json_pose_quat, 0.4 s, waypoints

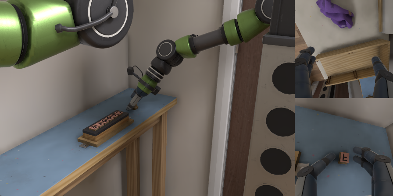R 421 -153 27, 63 -18 -76, 11 -94 31, 40, tips 0 -29 146, 12 29 147, -12 28 146. L 281 728 218, 4 2 -100, 94 -33 3, 126, tips 0 75 145, 12 -74 147, -12 -74 147. Base. Camera -194 788 484, 47 -80 -37, -86 -51 0
{"right": {"position": [0.421, -0.153, 0.027], "rotation": [0.133, 0.931, 0.105, 0.322], "gripper": 0.040, "thumb": [0.000, -0.029, 0.146], "index": [0.012, 0.029, 0.147], "middle": [-0.012, 0.028, 0.146]}, "left": {"position": [0.281, 0.728, 0.218], "rotation": [0.004, 0.817, 0.577, 0.021], "gripper": 0.126, "thumb": [0.000, 0.075, 0.145], "index": [0.012, -0.074, 0.147], "middle": [-0.012, -0.074, 0.147]}, "base": [0.000, 0.000, 0.000]}

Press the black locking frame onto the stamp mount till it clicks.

{"right": {"position": [0.421, -0.153, 0.038], "index": [0.012, 0.028, 0.147]}}
